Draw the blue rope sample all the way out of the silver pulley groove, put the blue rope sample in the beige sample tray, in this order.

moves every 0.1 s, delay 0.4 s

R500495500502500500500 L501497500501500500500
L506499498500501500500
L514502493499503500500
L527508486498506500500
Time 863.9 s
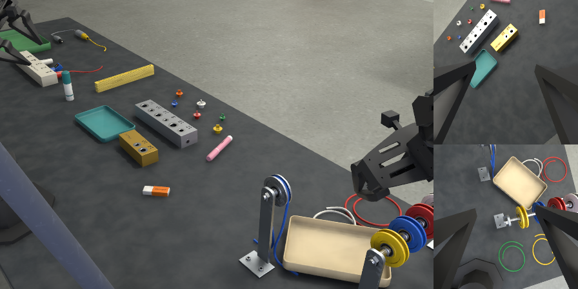C532 R554595379481585549587492549066 L401594494558580516481533407066

L541514477497508500500
L552519471496510499500
L559521467495511499500
L562521466495512499500
L563521465495512499500
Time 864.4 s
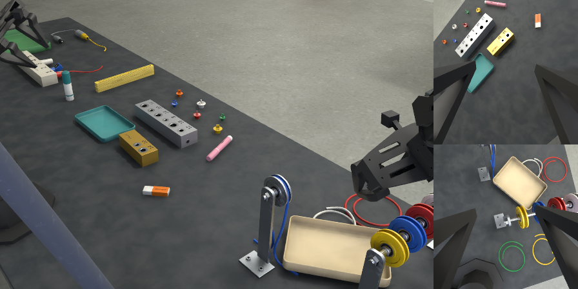C532 R554595379481585549587492549066 L408596491558581511477529407066

L564520465496512498500
L564520466495512498500
L565519466495512498500
L564518465495511498500
L564518465494511498500
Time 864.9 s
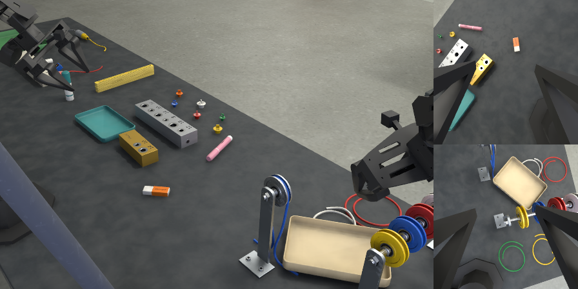C532 R554595379481585549587492549066 L432605477559580494464520409066

L565517465494510498500
L566515466494510497500
L567512465494510496500
L568512465493510495500
L569512466493510495478
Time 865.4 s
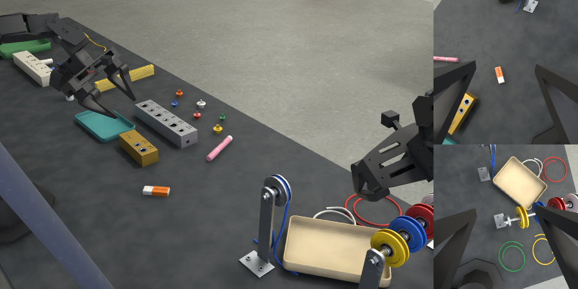C532 R554595379481585549587492549066 L457614462557579477449513415066

L569513466493510495500
L569513466493509495500
L568514465492509494500
L568514465492509494500
L566512466492509494500
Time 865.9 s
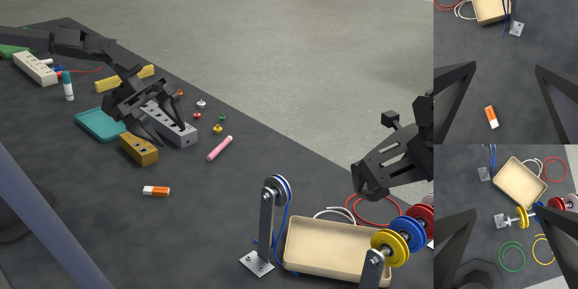C532 R554595379481585549587492549066 L483622448555574462437506422057

L564510467492509495500
L556506471492509495500
L545503476493509495500
L531499483494507495500
hold
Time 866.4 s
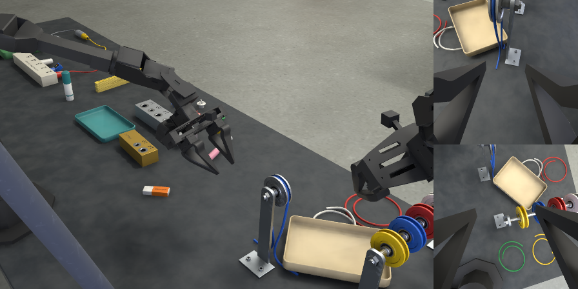C532 R554595379481585549587492549066 L509631434552567448428502431044

L510492495
hold
L504490498499501498481
L504494498500501497500
L504501499500502497500
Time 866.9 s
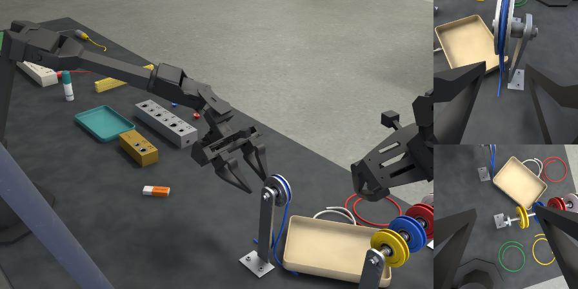C532 R554595379481585549587492549066 L520635428549562439422500437044

L506509499501503496500
L508517498501503496500
L510519496501502497500
L512518493501501498500
L513514489500501498500
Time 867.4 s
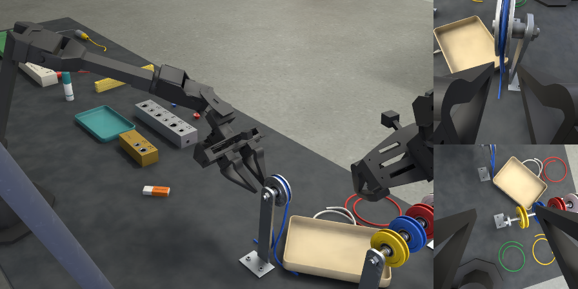C532 R554595379481585549587492549066 L520637427548562438421501439025

L514507486
L512501488
hold
hold
L506490499500500497475
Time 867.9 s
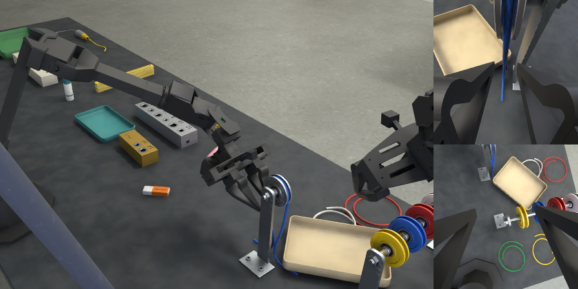C532 R554595379481585549587492549066 L523647425547563438419502442025

hold
hold
hold
hold
hold
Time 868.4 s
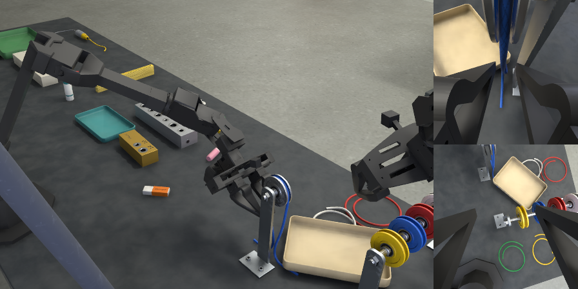C532 R554595379481585549587492549066 L525648423547562437419502442013

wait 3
L502491502
L499488506
L493478512
L488465519499499498500
L488441521499497497500
L490421518499495495500
L493412510498492495500
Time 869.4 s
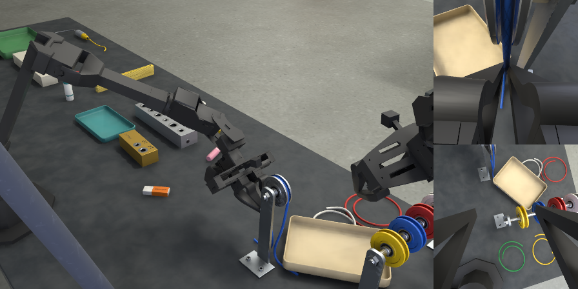C532 R554595379481585549587492549066 L525648424547562437419503442003

L497408503498490493500
L501406499498489493500
L504406496498489492500
L509405492498489492500
L514405489498488492500
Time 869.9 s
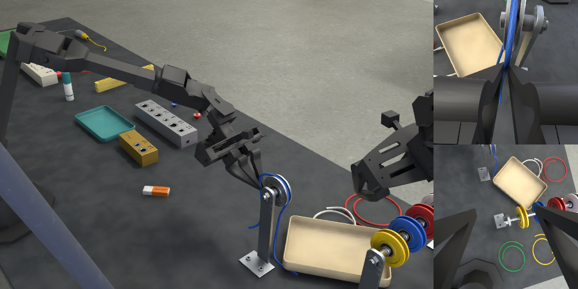C532 R554595379481585549587492549066 L520631431550562439423499436003

L516406486498488491500
L517408485499489491500
L517418483499489492500
L518435483499489494500
L518457483499492495500
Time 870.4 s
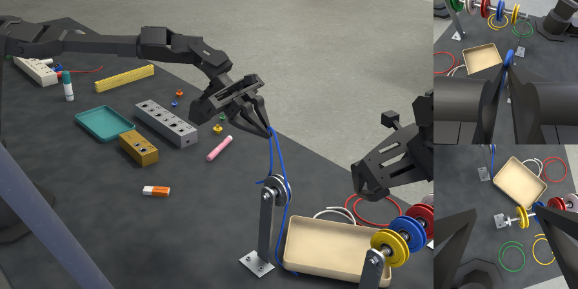C532 R554595379481585549587492549066 L525602429562558447436498423003

L517472484500495495500
L517486490500499495500
L517493497499501495500
L516498503498502494500
L515500507498503494500
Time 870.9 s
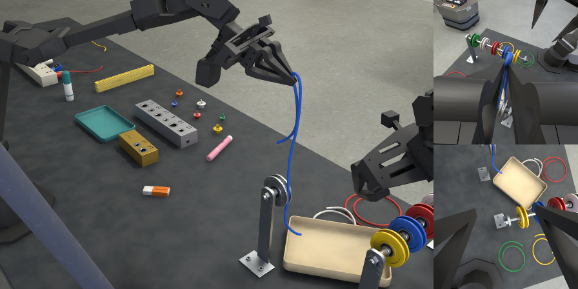C532 R554595379481585549587492549066 L532577422573552456449499414003

L515501510497503493500
L515502511496503493500
L515502510496503493500
L514504510496502494500
L512504508496502496500
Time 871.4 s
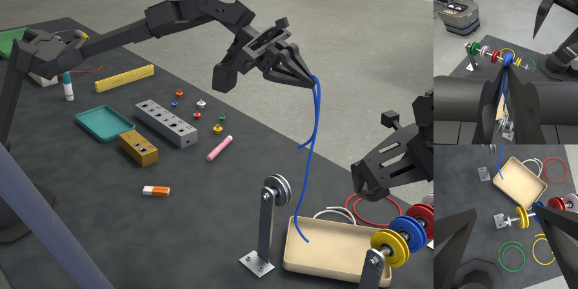C532 R554595379481585549587492549066 L539580421574549454447501415003

L509502507497502496500
hold
L502492503
hold
hold
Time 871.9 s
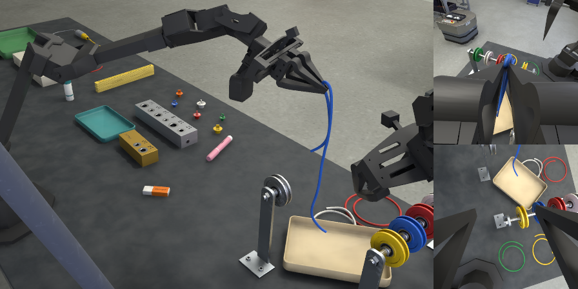C532 R554595379481585549587492549066 L545584425574543449443501418003

hold
hold
hold
hold
hold
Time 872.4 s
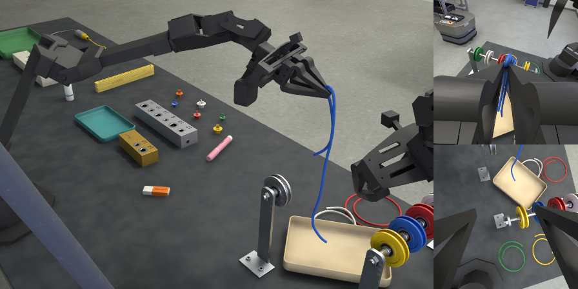C532 R554595379481585549587492549066 L546586425574542448442500418003

hold
hold
hold
hold
hold
